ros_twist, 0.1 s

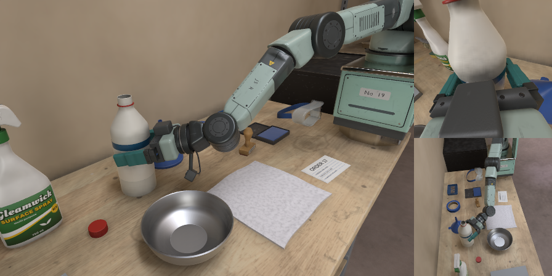R 350 715 111, 78 59 -21, 60 -80 0, 94. Camera -161 981 402, 62 -65 -44, -73 -69 -2

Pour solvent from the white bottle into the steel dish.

twist: {linear: {x: 0.000, y: 0.000, z: 0.000}, angular: {x: 0.00, y: 0.00, z: 0.00}}
gripper: {position: 0.054}
